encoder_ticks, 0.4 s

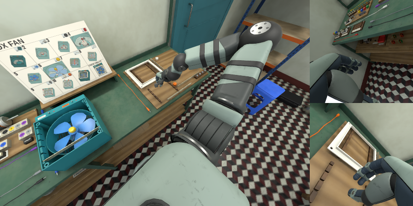R joints 165 61 -4 129 38 26 -29, 432 -392 129, 5 -1 -100, 94 -33 5, 16, tips 12 25 105, 20 54 106, 5 54 105, -8 34 55. L joints 153 33 -103 127 -58 8 -34, 140 588 170, 0 0 -100, -63 -78 0, 81, tips 13 10 103, 18 -89 104, 3 -89 105, -11 -90 102. Torso joints 719. Base. Head -43 57. Camera 103 -49 639, 40 -37 -84, -68 -74 0
3929,2741,2004,3511,2483,2340,1719,16,12,25,105,20,54,106,5,54,105,-8,34,55,3789,2424,872,3489,1387,2141,1664,81,13,10,103,18,-89,104,3,-89,105,-11,-90,102,719,0,0,2048,1564,2699

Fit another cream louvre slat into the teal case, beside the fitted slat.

3973,2626,1670,3395,2112,2180,1524,16,12,25,105,20,54,106,5,54,105,-8,34,55,3789,2421,871,3492,1386,2141,1664,81,13,10,103,18,-89,104,3,-89,105,-11,-90,102,718,0,0,2048,1564,2699
